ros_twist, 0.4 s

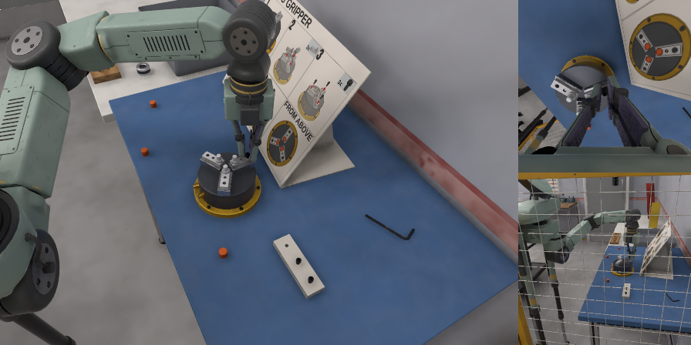R 650 109 104, 0 0 -100, 91 -40 0, 9. Camera 419 -334 601, 33 57 -75, 88 -47 4

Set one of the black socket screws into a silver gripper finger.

twist: {linear: {x: 0.009, y: -0.012, z: 0.000}, angular: {x: -0.02, y: -0.01, z: -2.25}}
gripper: {position: 0.006}
